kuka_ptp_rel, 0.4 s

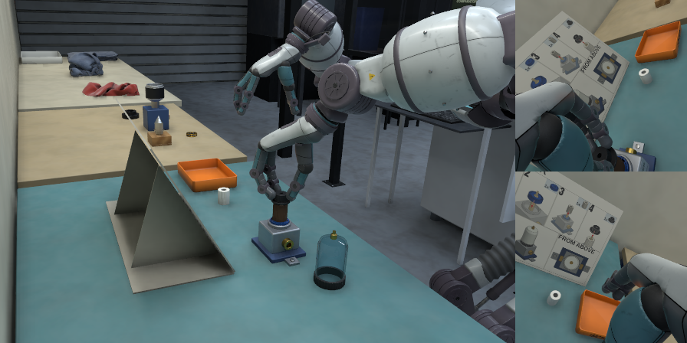R joints 120 46 -62 114 62 -97 60, 748 -146 1031, 0 0 -100, 100 0 0, 119, tips 21 -14 152, 30 130 154, 6 130 155. L joints 169 46 -139 110 97 -32 27, 771 183 935, 0 -1 -100, -86 51 -1, 16, tips 21 -39 152, 34 -74 154, 8 -77 154. Torso joints 284. Camera 966 1044 1293, -15 -93 -34, -99 15 4

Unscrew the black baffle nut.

R: PTP_REL {A1 0.05, A2 0.00, A3 0.04, A4 -0.03, A5 0.04, A6 -0.03, A7 -0.03}
L: PTP_REL {A1 -4.90, A2 0.22, A3 8.71, A4 3.55, A5 -19.92, A6 -19.07, A7 38.24}
L: GRIP(0.5)
